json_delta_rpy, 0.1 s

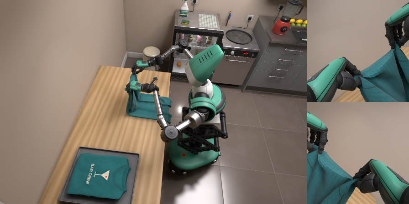R 610 -86 277, 51 19 -84, 81 19 55, 0, tips 13 39 124, 22 51 126, 3 53 126, -12 47 122, -28 49 109. L 606 89 270, 51 -17 -85, -83 18 -53, 0, tips 14 -39 125, 21 -52 126, 3 -54 126, -12 -48 122, -28 -50 110. Base. Camera 334 1143 1364, 6 -66 -75, -99 -14 5

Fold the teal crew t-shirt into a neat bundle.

{"right": {"position": {"x": 7.4, "y": -0.1, "z": -0.2}}, "left": {"position": {"x": 7.4, "y": -0.3, "z": 0.0}}, "base": {"forward": -7.4, "left": -0.1, "turn_left": 0.1}}
